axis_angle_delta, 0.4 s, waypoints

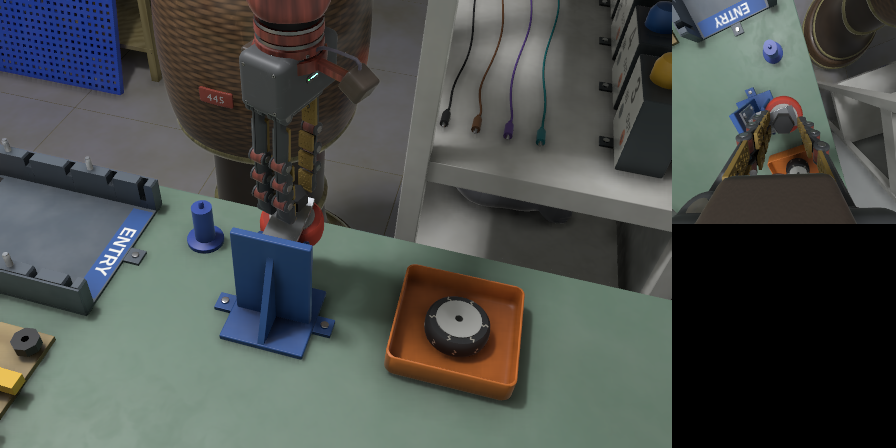R 507 266 144, 1 1 -100, -97 24 0, 44. Camera 1018 484 646, -67 -22 -71, -34 94 4

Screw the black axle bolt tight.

position: 0.0 0.0 0.0; rotation: -0.01 -0.01 1.00 52.6
